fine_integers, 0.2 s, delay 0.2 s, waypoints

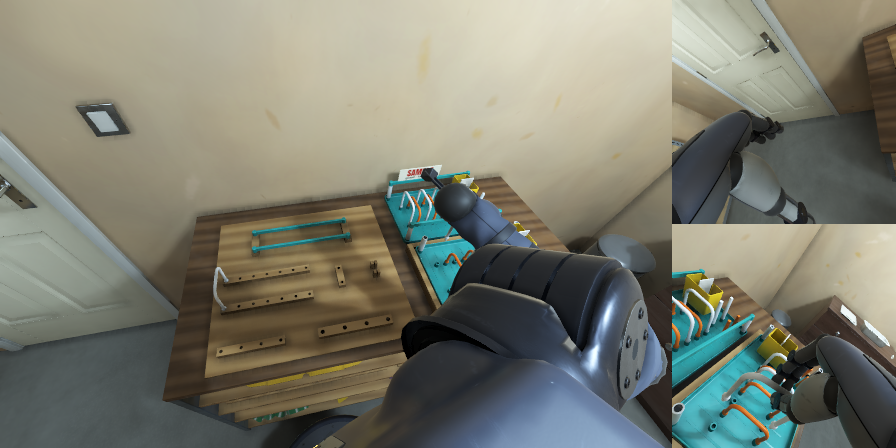R 222 -595 231, 1 -19 -98, -30 -94 18, 5, tips 15 37 124, 23 58 125, 7 56 126, -10 39 64, -21 40 57. L 392 317 430, 0 0 -100, -100 0 0, 96, tips 15 12 123, 21 -106 124, 4 -106 125, -13 -107 122, -28 -104 102. Base. Head -41 49. Camera 109 -52 758, 50 -44 -75, -66 -75 0
22213,-59505,23128,29239,-4430,564,460,1492,3737,12448,2342,5760,12511,686,5634,12558,-997,3874,6360,-2150,3955,5725,39214,31746,42956,22218,-22211,6,9600,1503,1200,12308,2111,-10568,12423,401,-10623,12529,-1256,-10689,12155,-2817,-10438,10221,0,0,0,-7216,8504

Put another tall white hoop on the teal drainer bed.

18780,-62684,17066,28705,-7208,191,0,1504,4045,12447,2379,5568,12512,662,5516,12538,-1013,3937,6354,-2094,3952,5781,39213,31752,42948,22221,-22213,8,9600,1503,1200,12308,2111,-10568,12423,400,-10623,12529,-1256,-10689,12155,-2817,-10438,10221,-1,-22,-1,-7212,8505
